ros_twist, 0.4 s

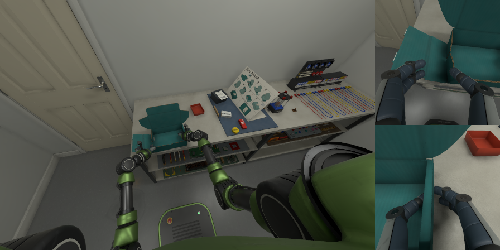R 673 -115 29, 78 0 -63, 9 -99 11, 11, tips 0 -23 145, 12 0 146, -12 9 144. L 552 172 89, 76 3 -65, 5 -100 0, 47, tips 0 33 145, 12 -31 147, -12 -32 147. Base. Head -12 52. Camera 103 -16 843, 60 -13 -79, -21 -98 0

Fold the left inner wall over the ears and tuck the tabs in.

right_twist: {linear: {x: 0.000, y: 0.001, z: 0.000}, angular: {x: 0.00, y: 0.00, z: 0.00}}
right_gripper: {position: 0.000}
right_thumb: {thumb_x: 0.000, thumb_y: 0.000, thumb_z: 0.000}
right_index: {index_x: 0.000, index_y: 0.000, index_z: 0.000}
right_middle: {middle_x: 0.000, middle_y: 0.000, middle_z: 0.000}
left_twist: {linear: {x: -0.106, y: 0.167, z: -0.057}, angular: {x: 0.18, y: 0.36, z: 0.16}}
left_gripper: {position: 0.048}
left_thumb: {thumb_x: 0.000, thumb_y: 0.000, thumb_z: 0.000}
left_index: {index_x: 0.000, index_y: 0.000, index_z: 0.000}
left_middle: {middle_x: 0.000, middle_y: 0.000, middle_z: 0.000}
cmd_vel: {linear: {x: 0.000, y: 0.000}, angular: {z: 0.000}}
head: {pan: 0.00, tilt: 0.00}
